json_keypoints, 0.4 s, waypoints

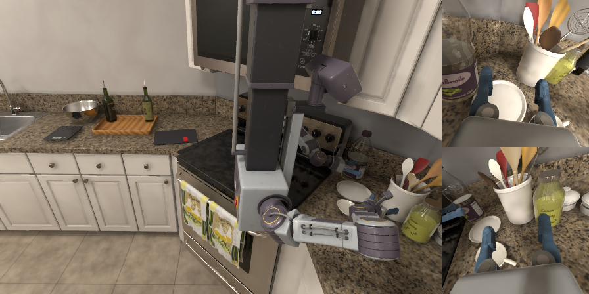R 482 -67 156, 83 52 -19, 53 -85 0, 72. L 497 178 152, 97 -18 -18, -19 -98 0, 72. Base. Camera -154 -750 794, 1 87 -50, 100 0 1
{"right": {"points": [381.4, -129.1, 178.8, 457.3, -27.9, 156.0, 505.8, -106.1, 155.7]}, "left": {"points": [380.7, 200.0, 173.7, 488.0, 132.7, 151.9, 505.2, 223.0, 151.8]}, "base": [0.0, 0.0, 0.000]}

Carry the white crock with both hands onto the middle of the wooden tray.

{"right": {"points": [471.4, -98.0, 155.6, 530.6, 14.7, 138.4, 591.1, -54.6, 138.3]}, "left": {"points": [524.4, 200.2, 142.5, 630.6, 128.3, 135.3, 651.4, 218.0, 135.3]}, "base": [-0.1, 0.0, 0.000]}
